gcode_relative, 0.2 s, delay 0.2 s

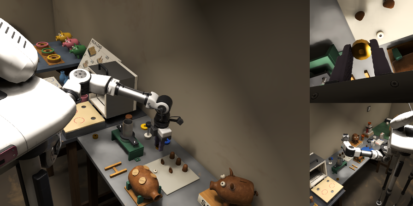R 718 -191 123, 0 0 -100, -51 -86 0, 28. Base. Camera -212 -686 1012, 73 42 -53, 54 -83 8

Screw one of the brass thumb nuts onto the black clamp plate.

G91 G1 X-3.5 Y39.8 Z4.0 A0.4 B0.4 C7.7 S0.0
